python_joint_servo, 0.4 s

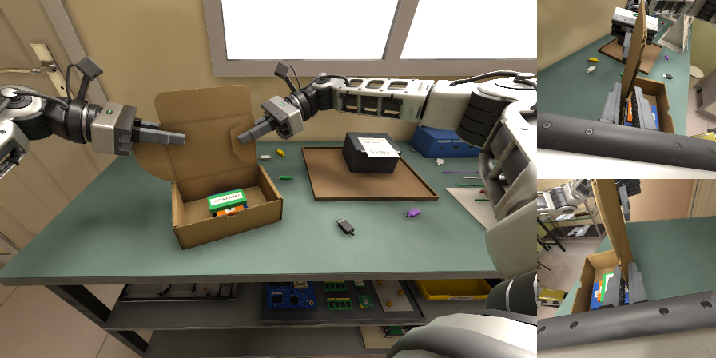R joints 100 60 -105 82 -14 62 -86, 511 -192 929, 11 93 -34, 99 -12 0, 7. L joints 74 17 -56 67 -59 68 -58, 528 -65 953, -12 -93 -34, -99 12 0, 16. Torso joints 252. Base. Head -28 38. Camera 116 -41 1138, 69 -38 -61, -48 -88 0
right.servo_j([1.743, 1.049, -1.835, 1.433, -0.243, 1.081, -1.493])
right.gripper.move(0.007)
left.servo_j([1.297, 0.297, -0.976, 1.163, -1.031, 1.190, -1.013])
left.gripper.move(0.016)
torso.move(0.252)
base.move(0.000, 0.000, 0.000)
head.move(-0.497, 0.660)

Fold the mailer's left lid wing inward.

right.servo_j([1.744, 1.054, -1.837, 1.443, -0.247, 1.063, -1.489])
right.gripper.move(0.000)
left.servo_j([1.319, 0.380, -0.931, 1.135, -0.979, 1.305, -1.049])
head.move(-0.494, 0.660)
